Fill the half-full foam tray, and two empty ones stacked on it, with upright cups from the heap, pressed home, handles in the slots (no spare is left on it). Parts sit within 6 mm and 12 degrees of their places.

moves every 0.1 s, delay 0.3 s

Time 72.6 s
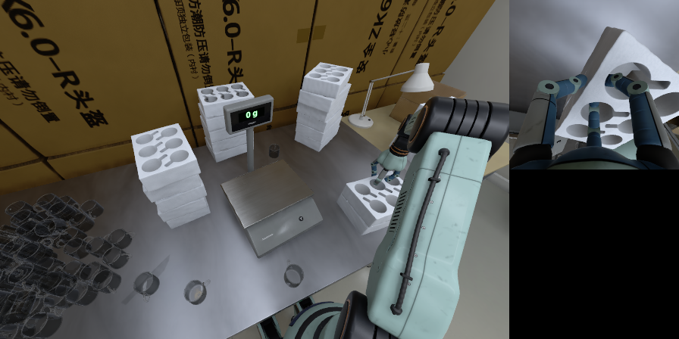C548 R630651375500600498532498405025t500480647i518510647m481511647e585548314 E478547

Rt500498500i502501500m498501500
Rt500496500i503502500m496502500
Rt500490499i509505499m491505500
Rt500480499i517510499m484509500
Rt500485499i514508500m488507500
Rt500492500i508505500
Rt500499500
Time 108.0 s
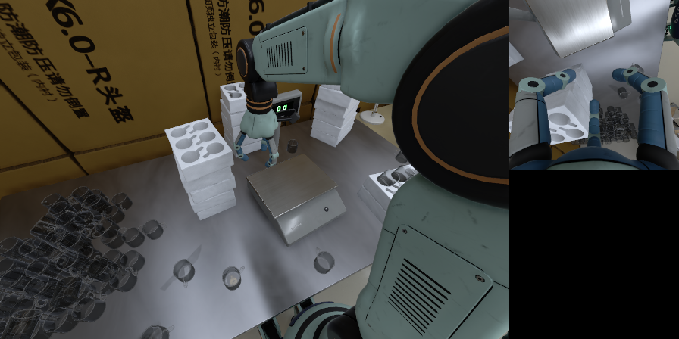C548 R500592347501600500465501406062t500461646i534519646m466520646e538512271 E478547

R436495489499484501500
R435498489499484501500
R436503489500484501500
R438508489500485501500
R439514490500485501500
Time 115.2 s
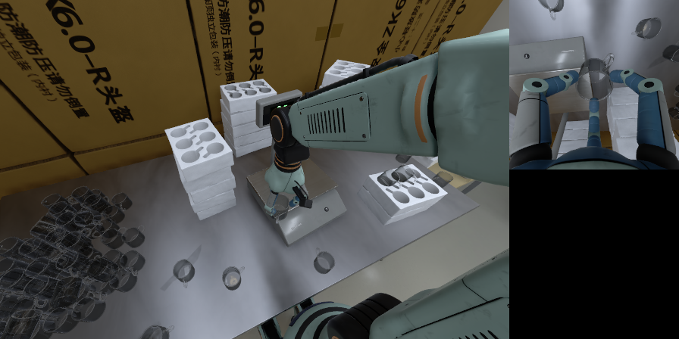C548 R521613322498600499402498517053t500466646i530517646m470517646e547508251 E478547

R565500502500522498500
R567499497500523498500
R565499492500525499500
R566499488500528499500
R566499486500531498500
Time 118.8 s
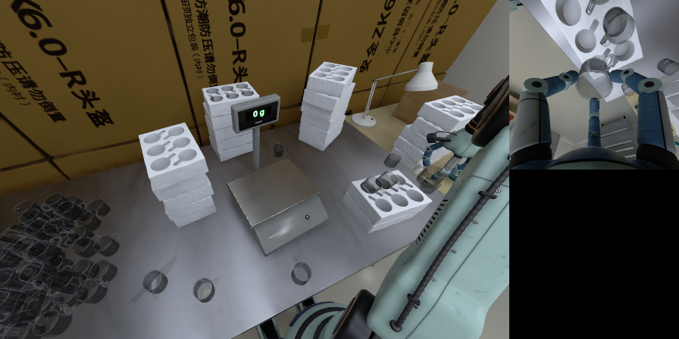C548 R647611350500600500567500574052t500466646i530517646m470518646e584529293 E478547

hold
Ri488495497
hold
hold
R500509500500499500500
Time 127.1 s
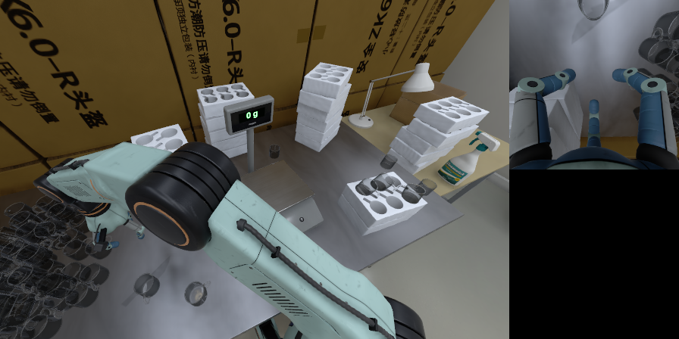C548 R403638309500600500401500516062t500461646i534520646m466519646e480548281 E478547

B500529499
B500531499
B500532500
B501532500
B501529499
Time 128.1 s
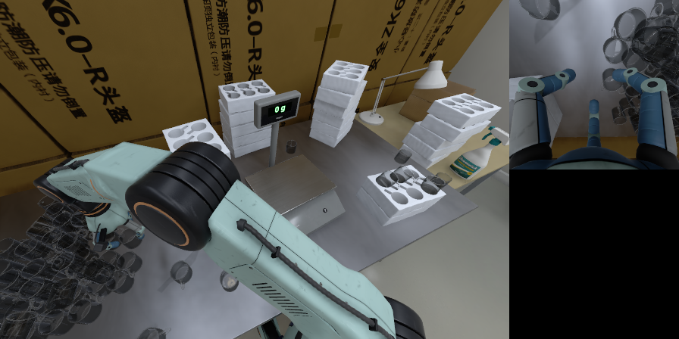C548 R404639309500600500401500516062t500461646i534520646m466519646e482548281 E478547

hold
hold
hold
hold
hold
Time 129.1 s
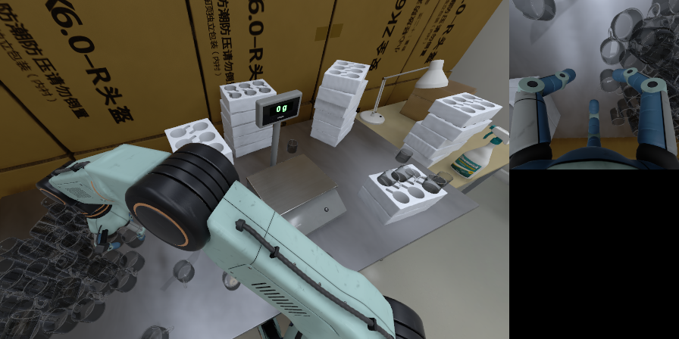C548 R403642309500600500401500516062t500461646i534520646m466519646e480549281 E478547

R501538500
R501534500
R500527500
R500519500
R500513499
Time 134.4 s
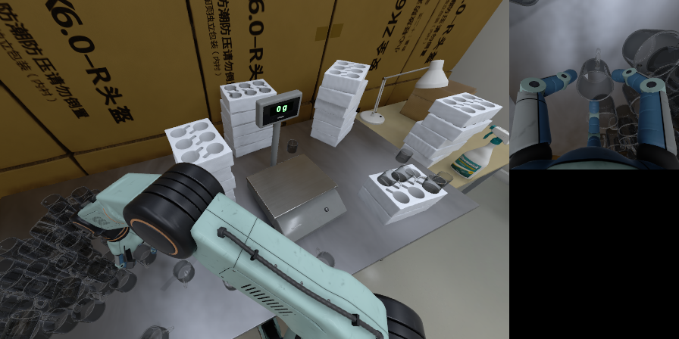C548 R404666306500600500400500492056t500465646i532519646m468518646e474559282 E478547

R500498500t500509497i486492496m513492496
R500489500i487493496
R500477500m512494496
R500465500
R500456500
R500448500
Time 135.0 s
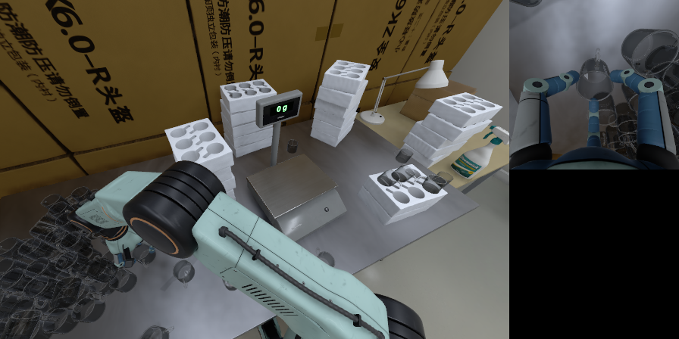C548 R404662306500600500400500492052t500467646i530517646m470517646e475557282 E478547

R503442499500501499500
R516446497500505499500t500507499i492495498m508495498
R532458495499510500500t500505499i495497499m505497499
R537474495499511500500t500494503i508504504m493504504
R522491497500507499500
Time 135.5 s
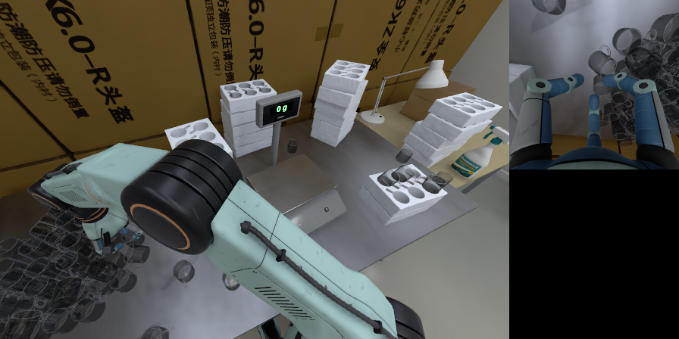C548 R405636305500600501400500494031t500475644i519511643m480512643e481546279 E478547

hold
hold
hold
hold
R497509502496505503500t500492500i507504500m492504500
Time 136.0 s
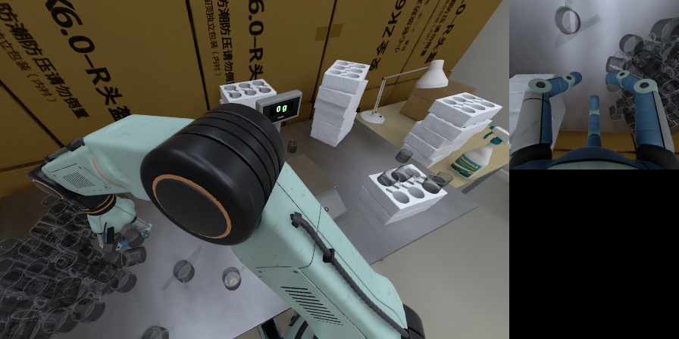C548 R416627304500600500400500506043t500470646i525515646m475515646e493533277 E478547

R492519504492510506500t500480500i518510500m482510500
R491526507488515510500t500481500i517510500
R490527506485519514500m488507500
R491527506485520516500
R492526505486520518500
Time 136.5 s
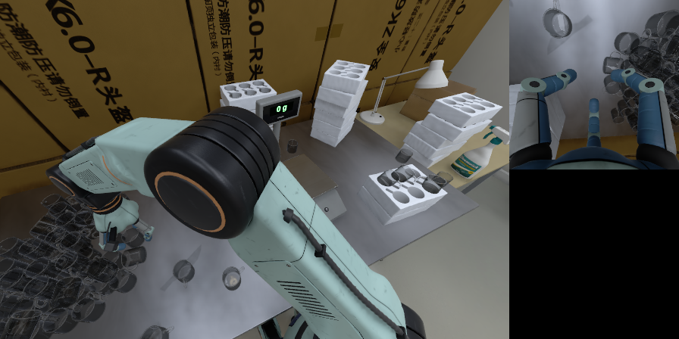C548 R414632305493599492401495516067t500458647i536520647m465520647e492535279 E478547

R492526504487521520500
R492527504489522520500
R493529502491519518500
R495530500494516516500
R492531499497512512500
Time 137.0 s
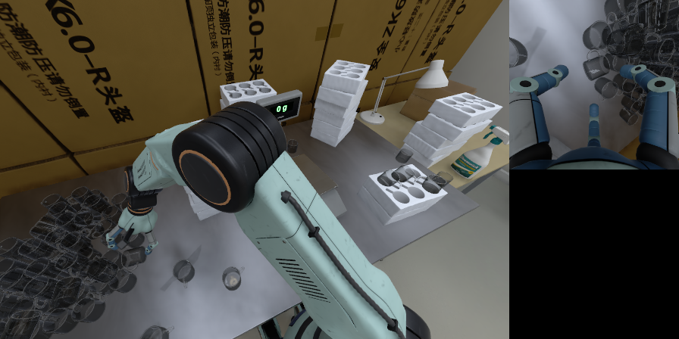C548 R407646307457587476420475555085t500449647i544525647m457525647e494539288 E478547

R488530498499506505500
R485526496
R485520496
R487515496500500501500
R490510497
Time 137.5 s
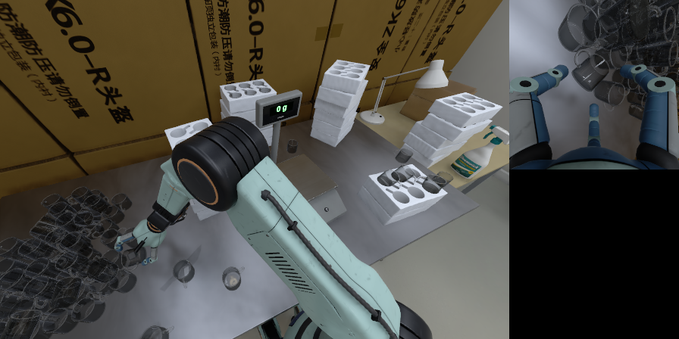C548 R401662306436575481440467573085t500449647i544525647m457525647e490546293 E478547

R495506498
R498503499
hold
hold
hold
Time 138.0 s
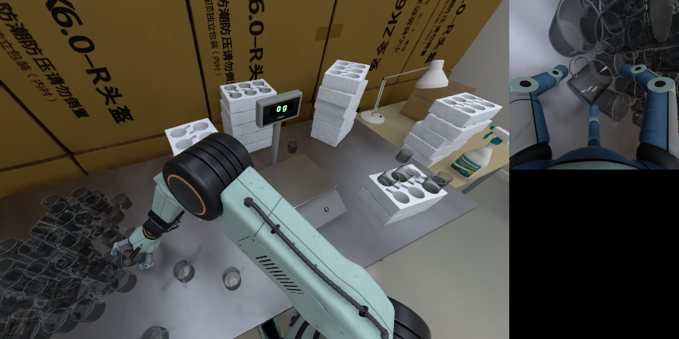C548 R396668305436574481440467573085t500449647i544525647m457525647e484554293 E478547

Rt500512500i490494500m510494500
hold
Rt500511500i490494500m510494500
Rt500503499i495497499m505497499
Rt500505499i494497499m507496498
Rm507495498
R503499501t500507499i495497499m507494498
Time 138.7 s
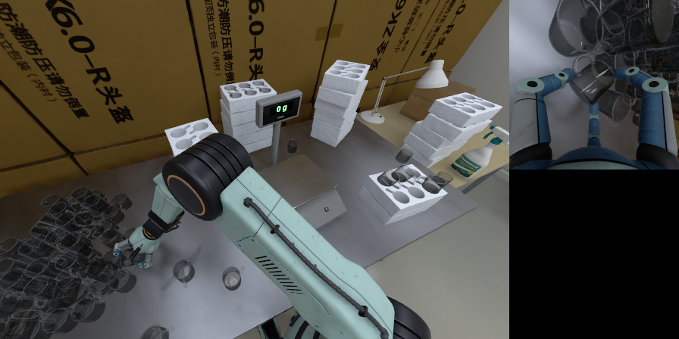C548 R396669305436574481440466573066t500459647i535520647m464521647e484554293 E478547

R508499503500501500500t500507499i496498499
R514500506500502500500m506493499
R520500508500503500500
R524499510500503500500
R526499511500503500500
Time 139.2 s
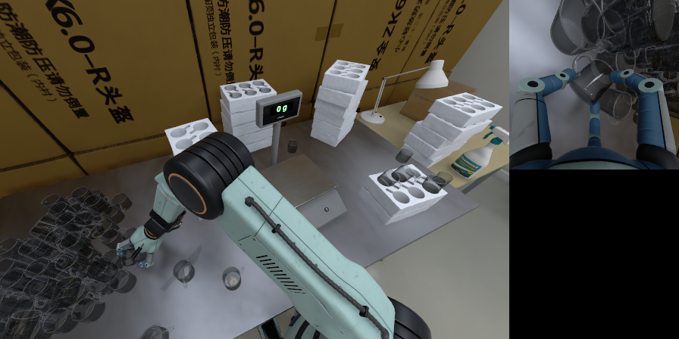C548 R398668305435574481441466573059t500461646i528517645m466521646e485553294 E478547

R525500510500503500500
R522500508500503500500m506492498
R518500506500502499500
R514499506500502499500
R509499504500501500500
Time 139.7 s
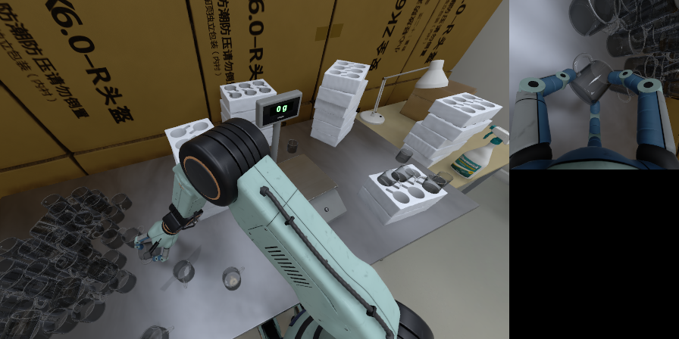C548 R410668311434574485445466576058t500461647i527516645m466521647e491549297 E478547

hold
Rm505491498
hold
hold
Rt500503499m503496499
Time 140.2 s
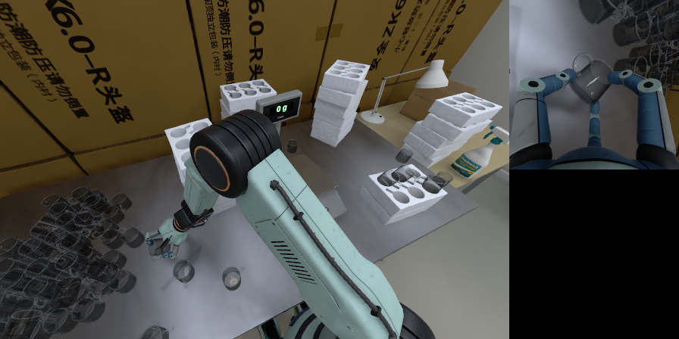C548 R417668313434574487447466578058t500461647i527516645m466521647e494547298 E478547

Rt500501500m501501500
Rt500498500i502501500m499502500
Rt500496500i504502500m497502500
Rt500489500i513507501m491504500
Rt500488500i514508501m490504500
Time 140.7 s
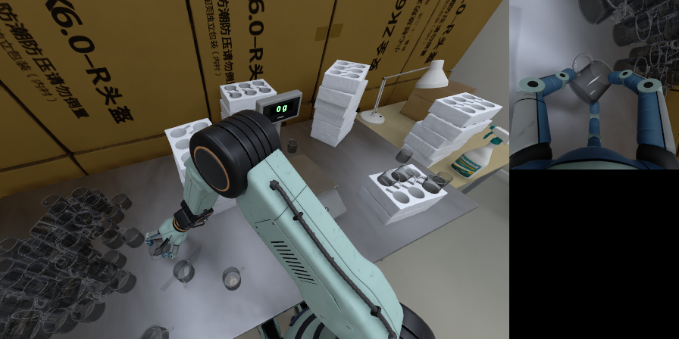C548 R416668313434574487447466578059t500460647i527516645m465521647e494547298 E478547

Rt500493500i512507501m493503500
Rm497501500
Rt500501500
Ri502501501
hold
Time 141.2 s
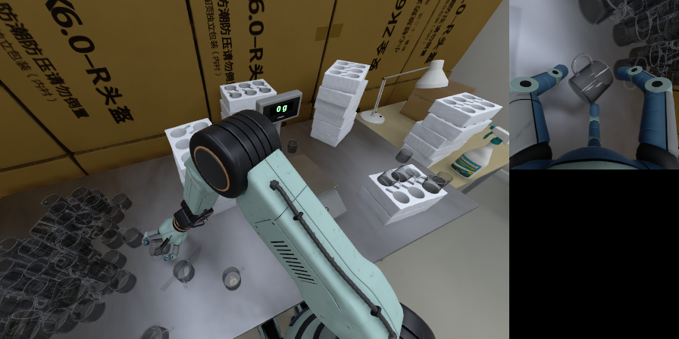C548 R416668313434574487447466578083t500448647i540523646m456526647e494547298 E478547

hold
R500499500
hold
R498499499500500498500
R493500499501500496500
R489501498501500494500
R488501498501500493500
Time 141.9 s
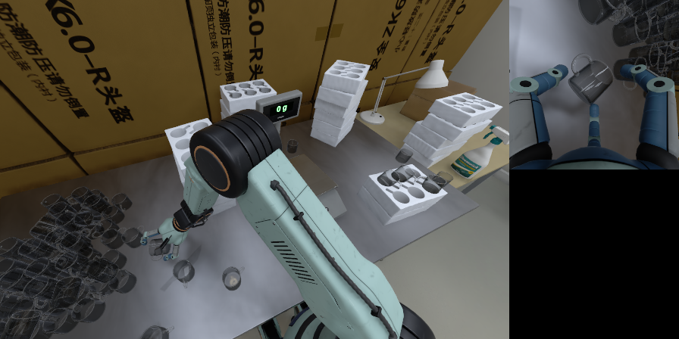C548 R416668313434574487447467578086t500449647i544526647m456526647e494547298 E478547

R489501499502500492500
R489501498502500491500
R490501498502500490500
R491501498502500489500
R492501499503500489500
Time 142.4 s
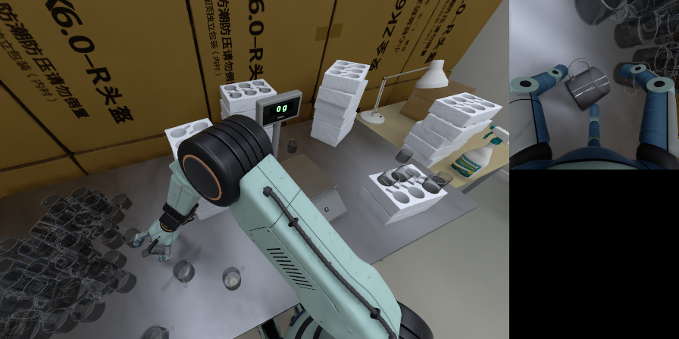C548 R411668312444582489443472577086t500449647i544526647m456526647e491547295 E478547

R493501499503500489500
R494502499502500489500
R494502499502500489500
R493502499502500489500
R492502498502501490500
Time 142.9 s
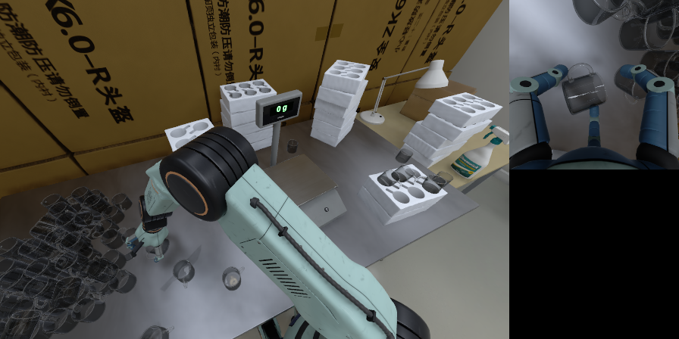C548 R407669311462592492438481576086t500449647i544526647m456526647e486549291 E478547

R494501499502501493500
R497501500
hold
hold
hold
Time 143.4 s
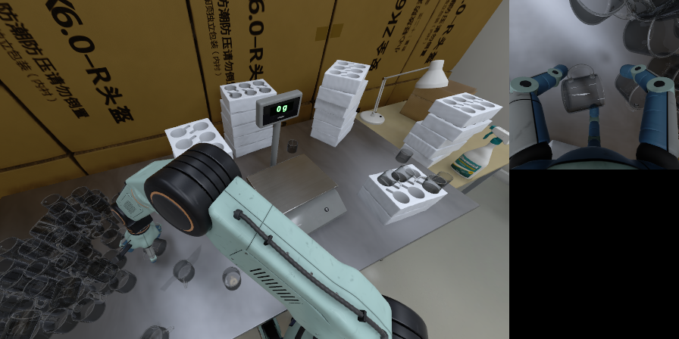C548 R404670311477597495436489576086t500449647i544526647m456526647e480554288 E478547

R501494500
R502488501499502502500
R502483503497506506500
R501482505495510511500
R499485507494513514500
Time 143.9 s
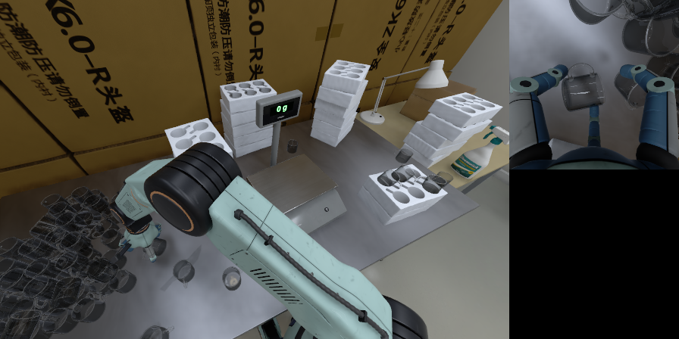C548 R404669311477597495436488576086t500449647i544526647m456526647e480554288 E478547

R499492508493515515500
R499496509493515516500
R498497509493515516500
R498498508493514515500
R498500508494513514500
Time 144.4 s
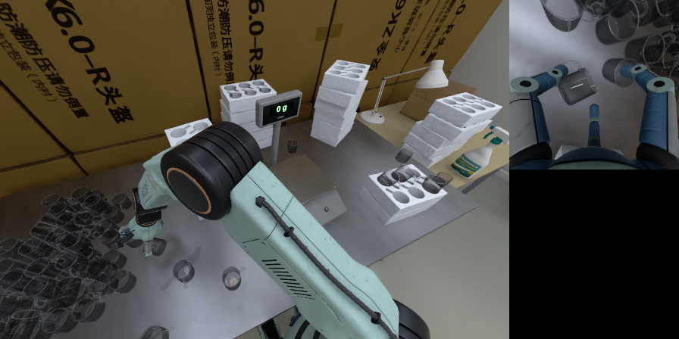C548 R403661314454589493458485589086t500449647i544526647m456526647e487547290 E478547

R498504506495511512500
R498513502496508508500
R498517499498505505500
R498515498
R499509498
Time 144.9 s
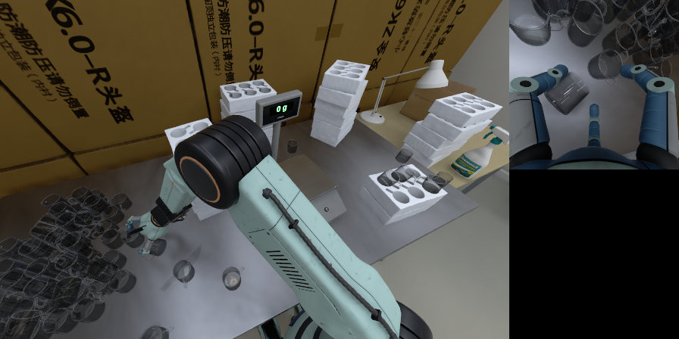C548 R402662318433574498483488598086t500449647i544526647m456526647e490546294 E478547

R500503499
hold
hold
R500500499t500505500i496498500m504497500
Rt500512500i490494500m510494500
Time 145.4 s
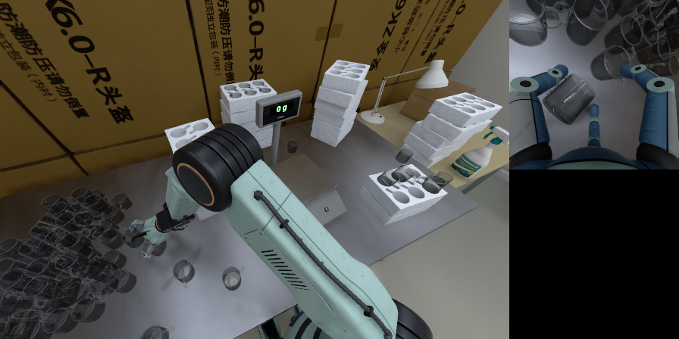C548 R402667317431572499486489598086t500449647i544526647m456526647e488551295 E478547

R501500499t500512500m510494500
Rt500510500i490494500m510494500
Rt500504499i495497499m505497499
Rt500505498i494497498m506496498
Rt500506498i494497498m507495498
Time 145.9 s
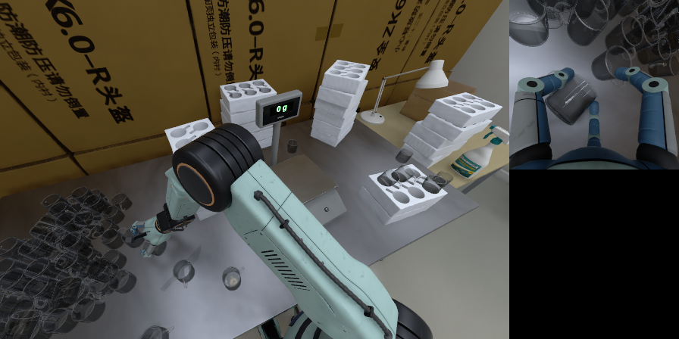C548 R402667317431572499486488598066t500460647i536521647m464521647e488551295 E478547

Rt500506499
Rm505494499
Ri499499500
R500499500
R501495499502500500500
R503491498505500499500
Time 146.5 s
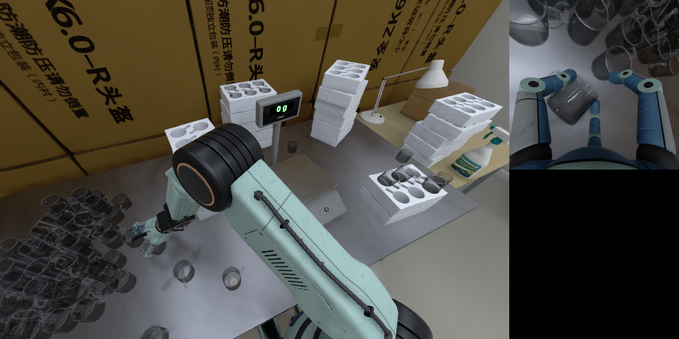C548 R402667317431572499486488598056t500462646i528516645m467521646e488551295 E478547

R504488497507500498500
R505486497508500498500
R506486497508500498500
R507488496509500498500
R507489496509500498500m504493499
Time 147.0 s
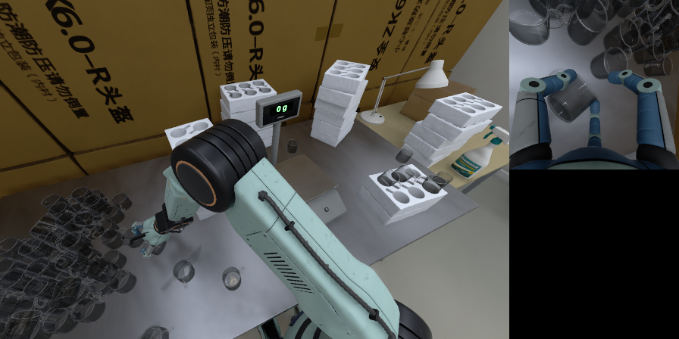C548 R403664317432573503486482597056t500462646i527516645m467521646e489547293 E478547

R506491496508500497500
R504495498505500498500
R501498499
hold
hold
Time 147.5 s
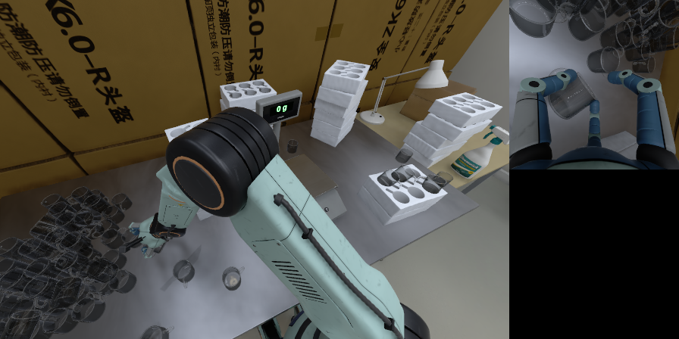C548 R407658315435574515485468593056t500462646i527516645m467520646e492540287 E478547

R500499500
R500498500t500504499i502501500m503494499
Rt500503500i502501501m503495500
R500499500
R500500500i502501501m503496500
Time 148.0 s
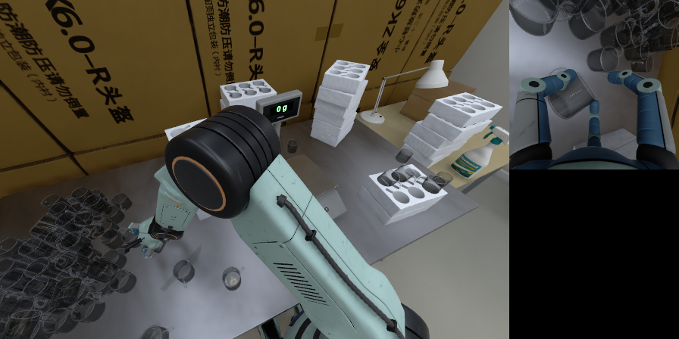C548 R407657315435574516485466593056t500462646i527516645m466520647e492539286 E478547

R500502500t500503499m503497499
hold
Rt500503500m504497499
Rt500500501i501501500m501501500
hold
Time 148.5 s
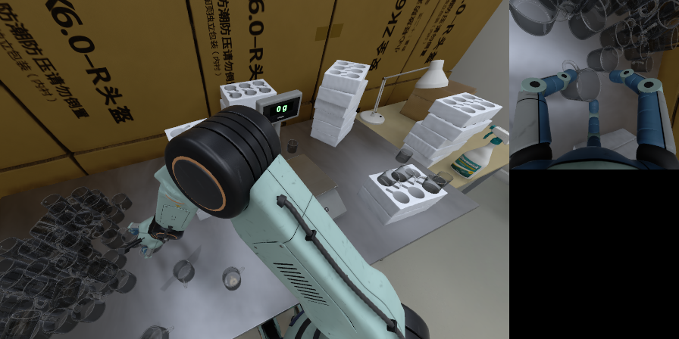C548 R407657315435574516485466593056t500463646i530517646m467518647e492539286 E478547

Rt500499500
hold
hold
R500492500t500497500i503502500m497502500
R500485500
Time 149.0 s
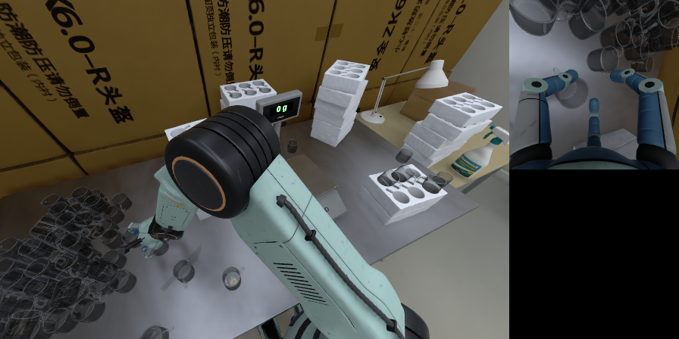C548 R407657315435574516485466593055t500464647i531518646m469518646e492539286 E478547

R500486499500497498500t500497500
R501491499500495495500
R501493500501494494500i501500500
R501493501501495495500
R500494501501496496500
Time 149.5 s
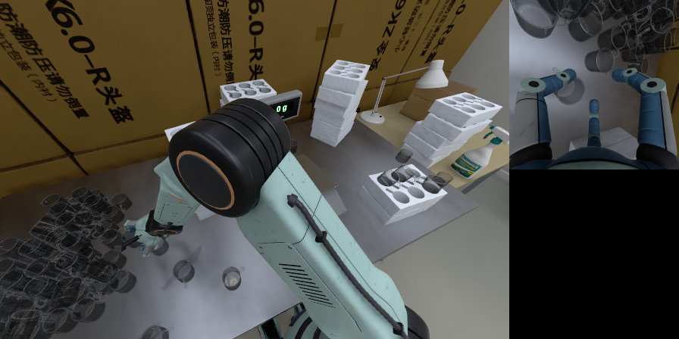C548 R407652314436576514481467592062t500461647i533520646m466520646e494536285 E478547

R500496500500496496500
R501498499500496495500
R501498500501495495500
R501498500501495495500
R501498500501495494500
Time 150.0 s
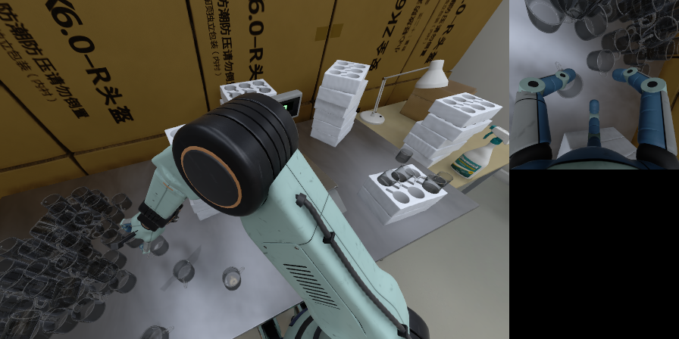C548 R407649315442581510471468590062t500460647i534519646m466520646e496534284 E478547

R501498500500495494500
R502498500500495494500
R502498500501495495500
R501497500501495495500
R501496500501490489500
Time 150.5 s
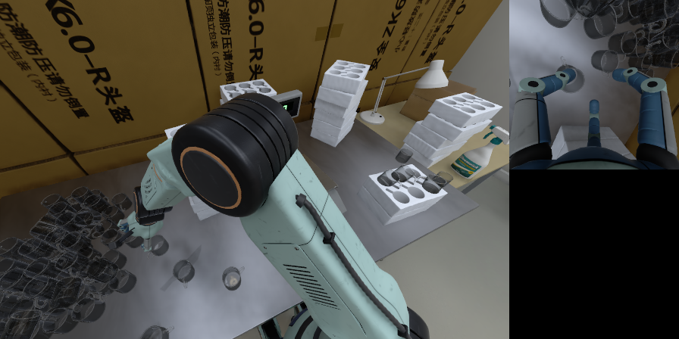C548 R408648314450586506459470586062t500460647i534519646m466520646e496534284 E478547

R502495500502483483500
R503494501503480480500
R503493501503480479500
R503493499503480478500
R503493499503480479500
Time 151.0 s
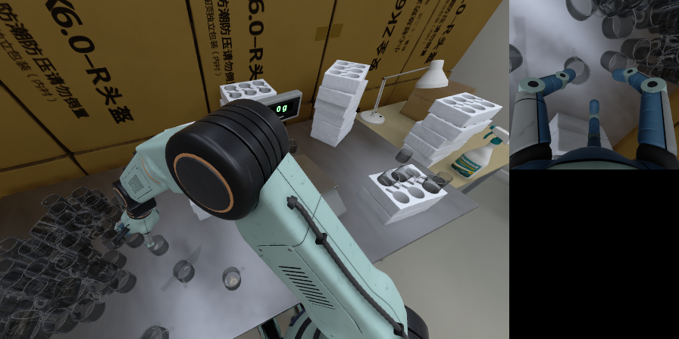C548 R410646314468595500437478574062t500460647i534519646m466520646e494536284 E478547

R502496499502487486500
R500499499
R500500499500499499500
hold
hold
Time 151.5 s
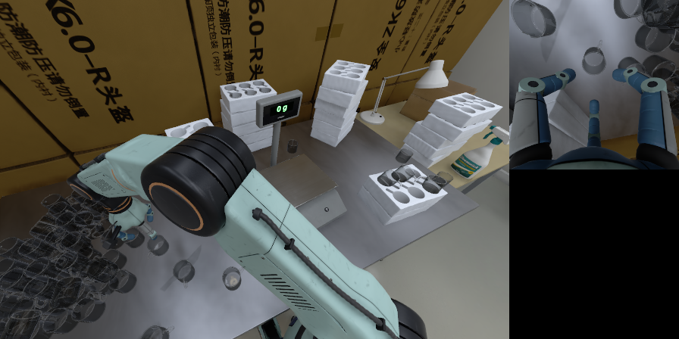C548 R412643314500600500414500551063t500460647i534520646m466520646e485544283 E478547

hold
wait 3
R499512499500513500500
R499524499500524500500
R499532499500519500500
R500534500500508500500
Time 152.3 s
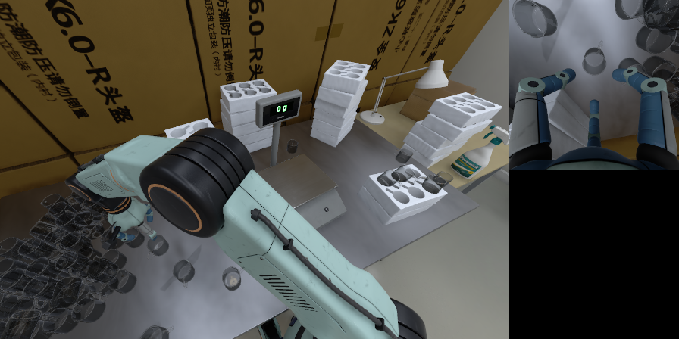C548 R412644314500600500415500553063t500460647i534520646m466520646e485545283 E478547

R501532500500502500500
R501527500
R500520500
R500514500
R500507500
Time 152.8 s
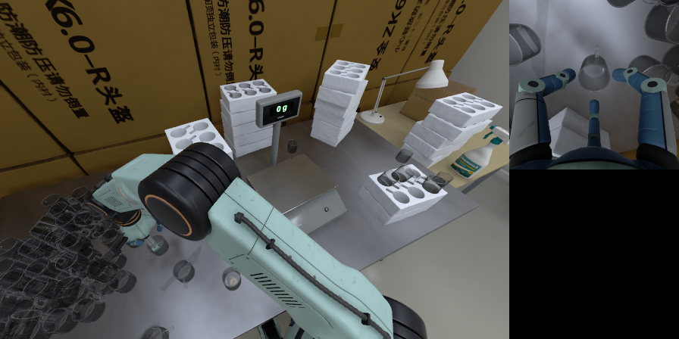C548 R412661314500600500429500571063t500460647i534520646m466520646e480552285 E478547

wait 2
R500500500
Rt500505500i496498500m504497500
hold
Rt500505500i496498500
Rt500505500i496498500m504498500
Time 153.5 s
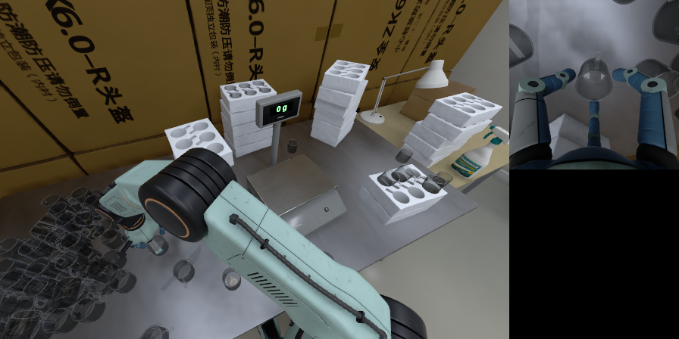C548 R412666314500600500429500571063t500460647i534520646m466520646e478555286 E478547

Rt500501500i499500500m501500500
Rt500504499i495497499m506497499
Rt500508498i490494497m511493497
Rt500511497i487492496m514491496
R500498500
R500488500m512492496
R500476500
R500465500
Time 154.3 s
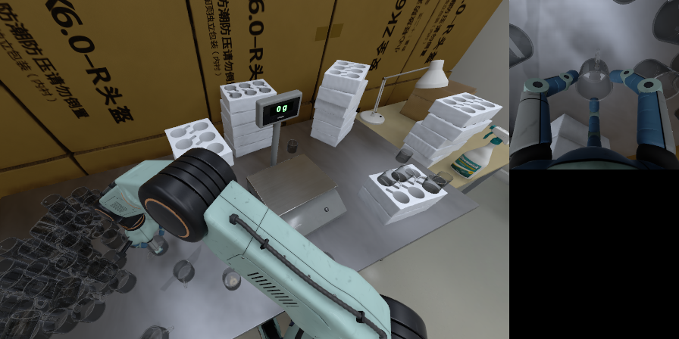C548 R412666314500600500429500571052t500466647i530517646m470517647e478555286 E478547

R500456500
R500446500500501500500
R503441500
R516445497500504500500
R531452494500507500500
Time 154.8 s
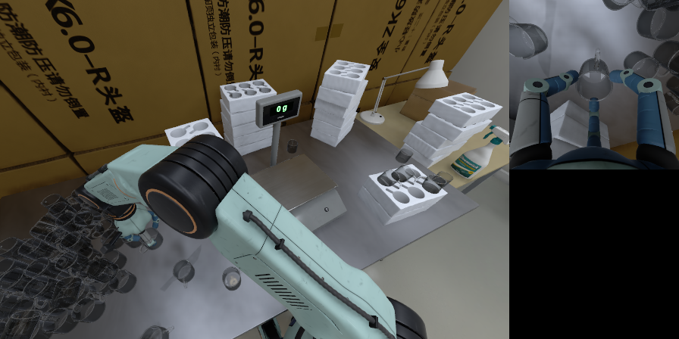C548 R412648314500600500429500571052t500466647i530517646m470517647e483548284 E478547

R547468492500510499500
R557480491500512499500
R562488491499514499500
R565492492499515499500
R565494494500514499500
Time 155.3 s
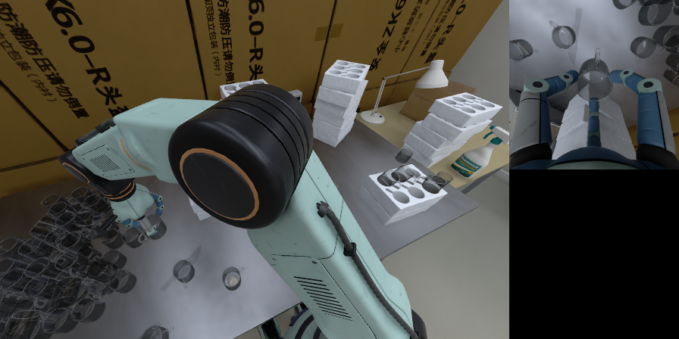C548 R428624311499600501439499579052t500466647i530517646m470517647e499530279 E478547

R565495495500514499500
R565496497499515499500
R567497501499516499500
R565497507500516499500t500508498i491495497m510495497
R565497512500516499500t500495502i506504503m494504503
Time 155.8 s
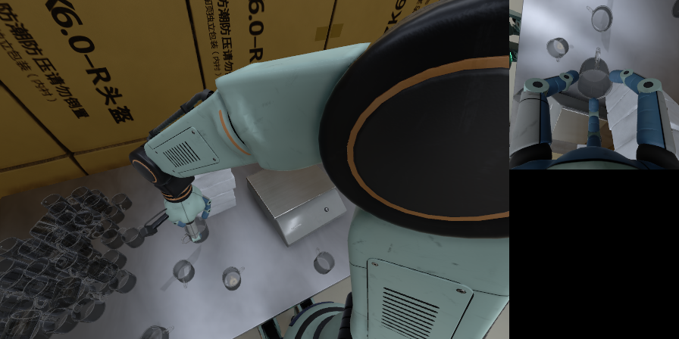C548 R463620307499600500462499592050t500467647i529516646m471516646e525514270 E478547

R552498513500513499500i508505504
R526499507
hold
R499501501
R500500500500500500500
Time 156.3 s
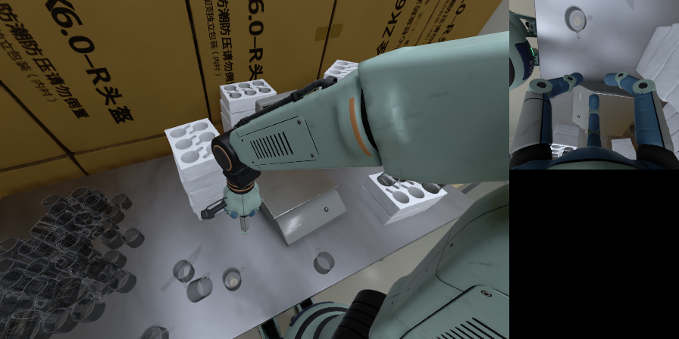C548 R494618311498600500487500599039t500471646i524514646m476513646e544509259 E478547

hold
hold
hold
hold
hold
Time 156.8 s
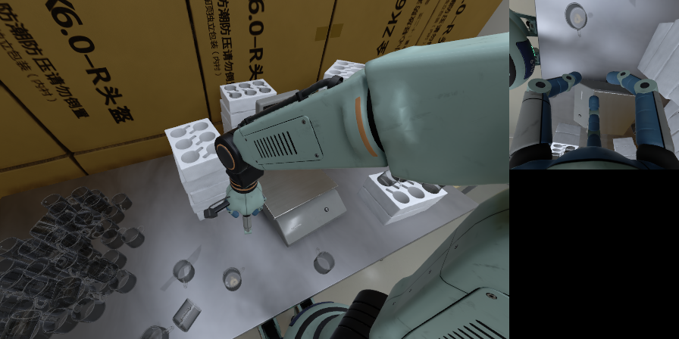C548 R494618311499600500487500599043t500470646i526515647m474515646e544509258 E478547

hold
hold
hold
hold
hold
